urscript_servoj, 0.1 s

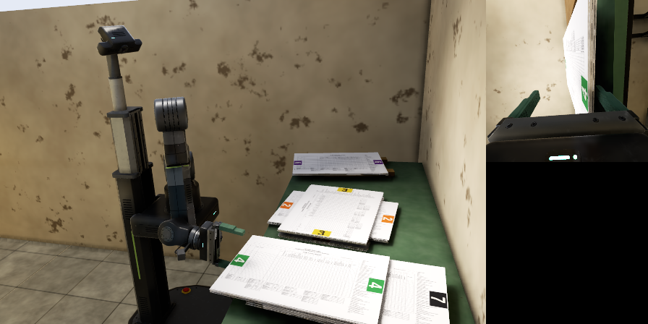R joints 65 55 106 -60 -74 -74, 441 -446 933, 99 -13 -11, -10 2 -99, 110. Torso joints 433. Base. Camera 777 -1440 1562, -28 90 -33, 96 28 -6
servoj([1.1271, 0.9684, 1.8581, -1.0466, -1.2993, -1.2968])
rq_move(0)
set_torso([0.433])
set_base([0.000, 0.000, 0.0000])

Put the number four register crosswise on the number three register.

servoj([1.0531, 0.9824, 1.7967, -0.9834, -1.2517, -1.2678])
set_base([0.000, 0.000, -0.0001])
